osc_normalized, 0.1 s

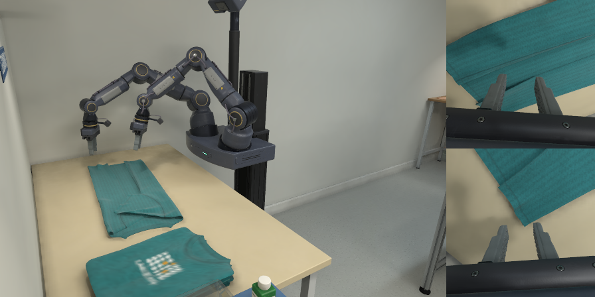R 625 -281 102, 2 -2 -100, 54 84 -1, 35. L 460 -104 141, 25 3 -97, 51 84 16, 39. Base. Camera 935 1317 625, -54 -78 -32, -83 56 1

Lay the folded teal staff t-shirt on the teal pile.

[0.001, -0.004, -0.028, 0.000, -0.007, 0.085, 0.37, -0.034, -0.111, -0.039, -0.038, 0.006, 0.081, 0.28, 0.000, 0.000, 0.000]
